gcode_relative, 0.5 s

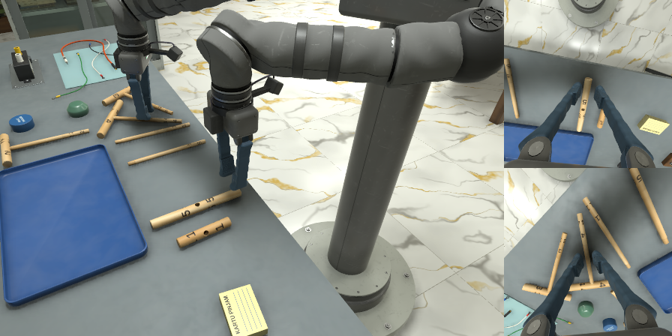R 344 -534 34, 2 -2 -100, 90 43 1, 19. L 482 -213 58, 0 0 -100, 55 83 0, 27. Camera 952 50 526, -69 -33 -64, -44 90 1

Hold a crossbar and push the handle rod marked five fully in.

T1 G91 G1 X51.5 Y78.8 Z25.2 A1.0 B0.6 C18.8 S19.1
T2 G91 G1 X0.1 Y0.2 Z0.0
